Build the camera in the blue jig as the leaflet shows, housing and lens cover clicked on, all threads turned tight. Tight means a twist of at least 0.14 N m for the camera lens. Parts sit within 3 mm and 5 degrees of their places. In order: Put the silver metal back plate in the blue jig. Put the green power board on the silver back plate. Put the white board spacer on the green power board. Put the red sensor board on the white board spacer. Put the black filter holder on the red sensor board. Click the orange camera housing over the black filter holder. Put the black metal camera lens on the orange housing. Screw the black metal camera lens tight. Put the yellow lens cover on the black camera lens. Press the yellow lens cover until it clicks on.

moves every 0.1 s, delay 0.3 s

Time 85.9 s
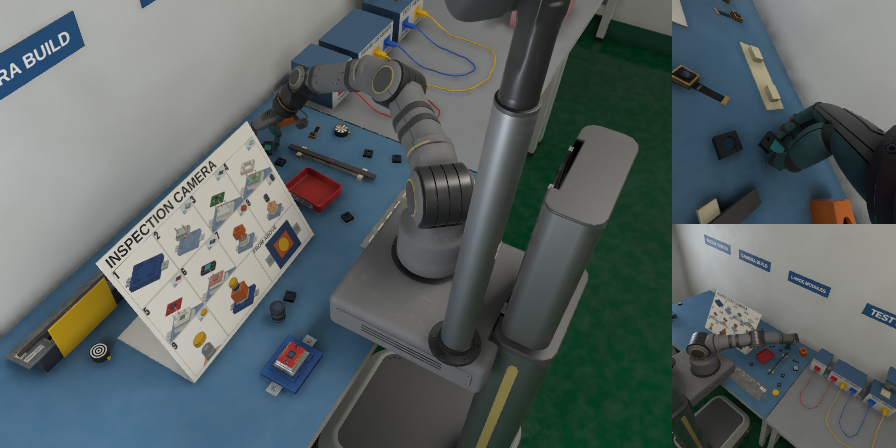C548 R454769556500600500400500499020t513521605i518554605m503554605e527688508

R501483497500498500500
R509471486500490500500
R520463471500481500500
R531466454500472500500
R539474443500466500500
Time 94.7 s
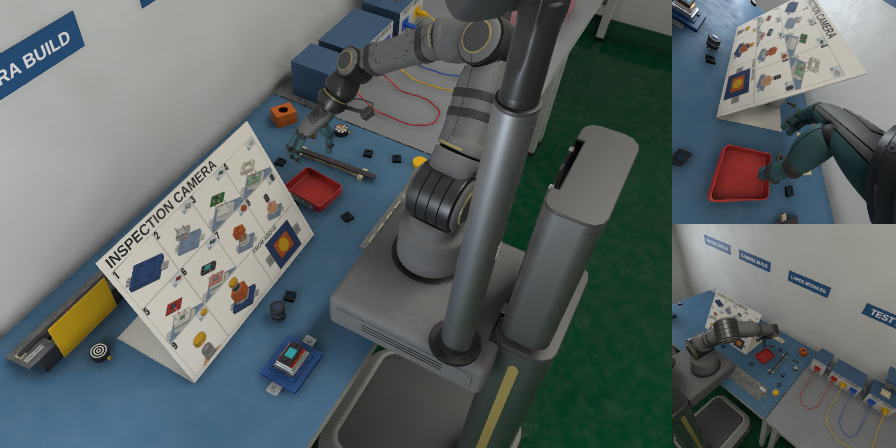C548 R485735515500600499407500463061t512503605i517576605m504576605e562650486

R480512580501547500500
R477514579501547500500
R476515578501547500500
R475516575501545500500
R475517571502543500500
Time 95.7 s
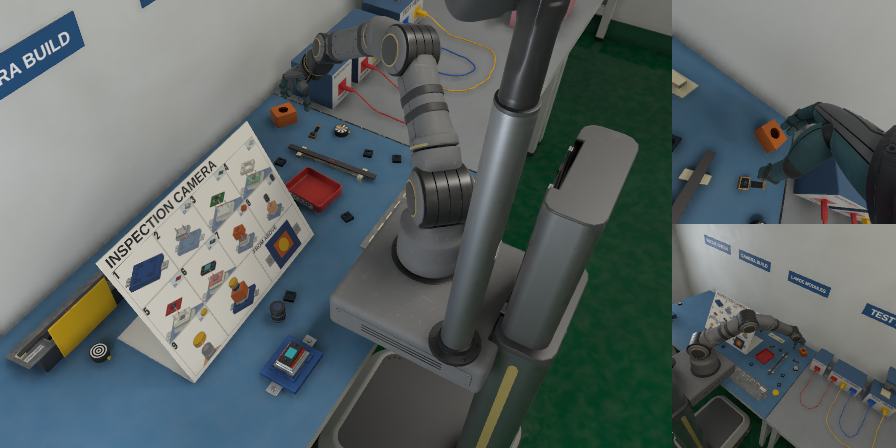C548 R472746574500600498432501574061t512503605i517576605m504576605e530660498

R493509508502508500500
hold
hold
hold
hold
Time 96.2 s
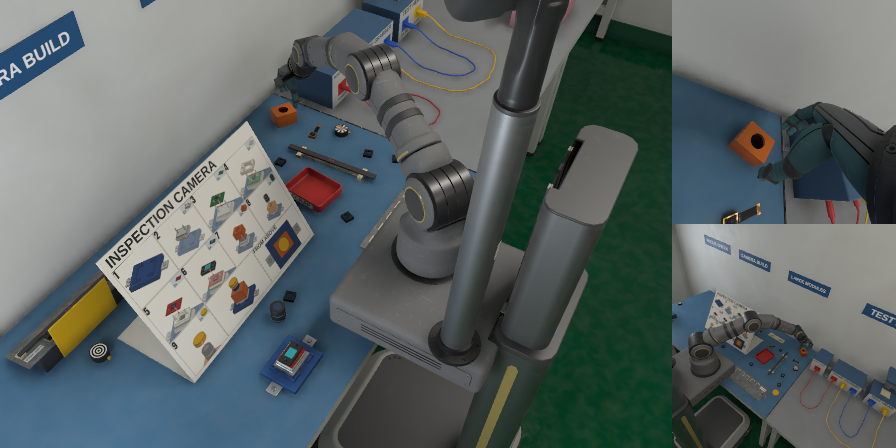C548 R467751585500600500455500589061t512503605i517576605m504576605e515673499

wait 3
R492510502500499500500
R486521503500497500500
R484529503
R488530502
R493527502500499500500
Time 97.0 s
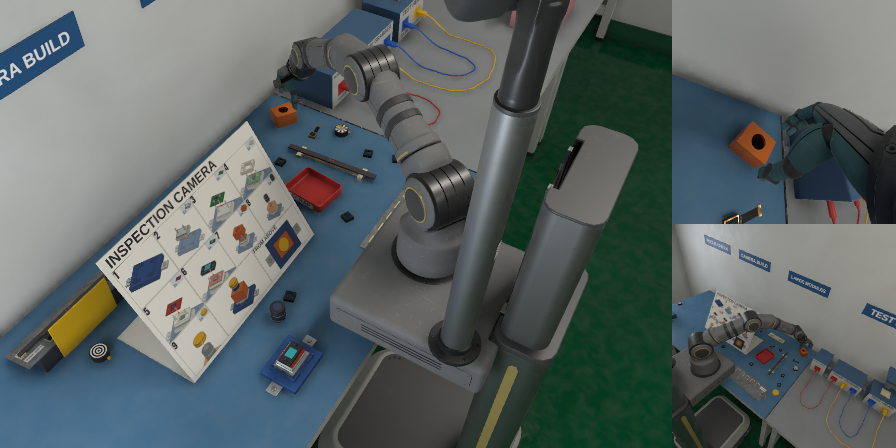C548 R467752585500600500455500589061t512503605i517576605m504576605e514674499

R497524501
R499517501
hold
hold
hold
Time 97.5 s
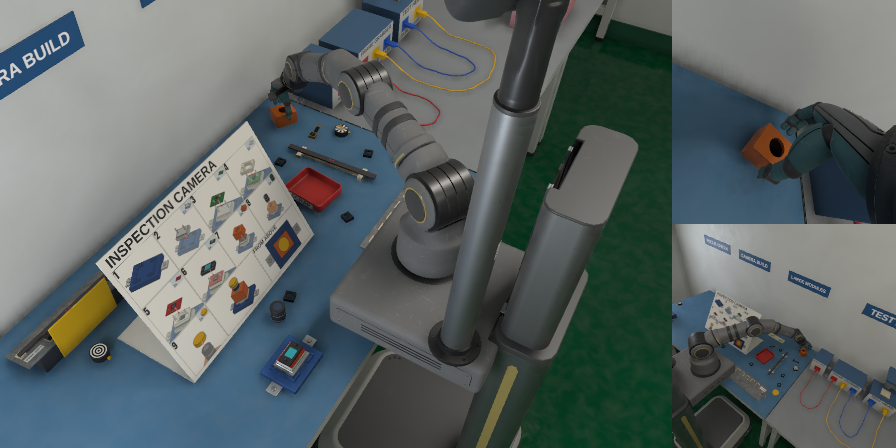C548 R462763586500600500452500588061t512503605i517576605m504576605e511684501

hold
Rt500502500i500497500m500497500
Rt500504500i500495500m500495500
Ri500495500m500495500
Rt500504500i500495500m500495500
Rt500504500i500495500m500495500
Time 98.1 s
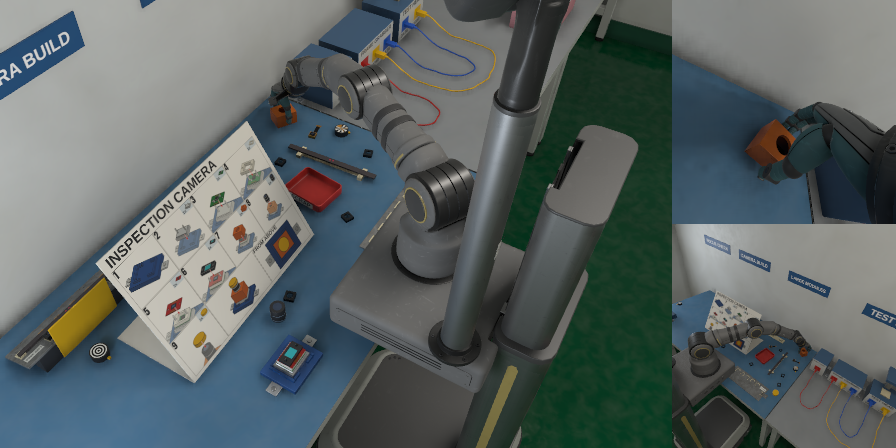C548 R462765586500600500452500588058t512503605i517574605m504574605e511686501

Rt500504500i501495500m500495500
Rt500504500i501495500m500495500
Rt500504500i500495500m500495500
Rt500504500i500495500m500495500
Ri500498500m500499500
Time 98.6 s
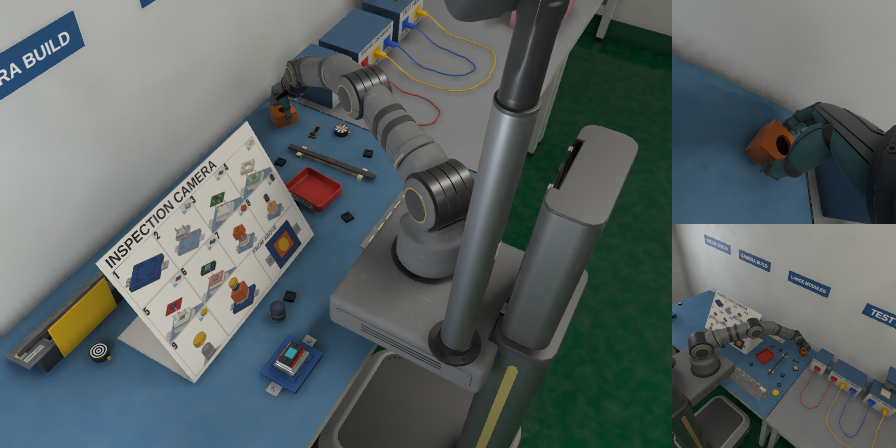C548 R462765586500600500452500588045t513509605i518566605m504567605e511686501

Rt501512499i500494499m500498499
Rt501520497i499490498m500495498
Rt501521496i499488497m500494498
Rt501522495i499486497m500491498
Ri500486497
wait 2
R500491500
R501481499500499500500
